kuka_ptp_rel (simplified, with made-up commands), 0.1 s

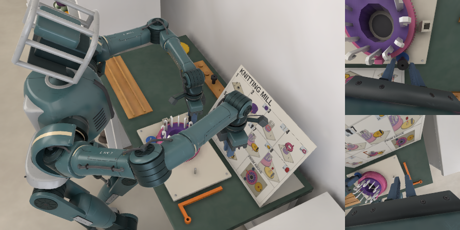R joints 119 28 -114 75 -63 88 27, 537 -170 221, 0 0 -100, 25 -97 0, 14. L joints 88 32 -91 101 -92 88 -101, 449 101 71, 0 0 -100, -17 99 0, 37. Torso joints 322. Base. Camera 334 -840 1143, 3 67 -74, 100 -4 0

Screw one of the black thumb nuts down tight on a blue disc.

L: PTP_REL {A1 -0.19, A2 -0.08, A3 0.26, A4 -0.04, A5 -0.21, A6 0.26, A7 11.85}
